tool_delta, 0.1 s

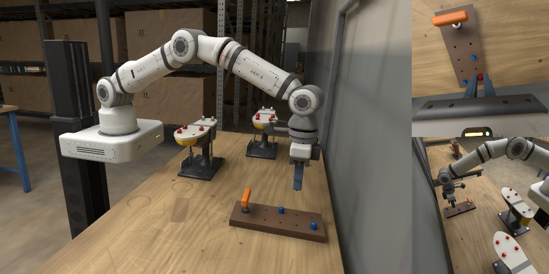R 246 335 649, 1 100 0, 38 0 93, 13. Camera 442, 0 30 95, 100 0 0

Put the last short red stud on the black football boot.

R552513472500501463487
